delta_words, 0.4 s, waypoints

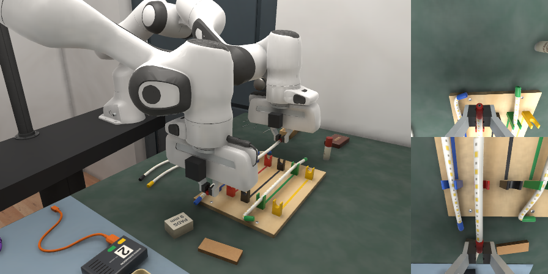R 4 329 520, 0 100 1, 79 0 -61, 9. L 212 330 783, 5 100 -3, 78 -5 -62, 9. Camera 397, 0 38 92, 100 1 0

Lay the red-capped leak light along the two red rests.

R right 1 down 1 near 3 tipaway 0 close 9 L right 1 down 1 tipaway 0 close 9
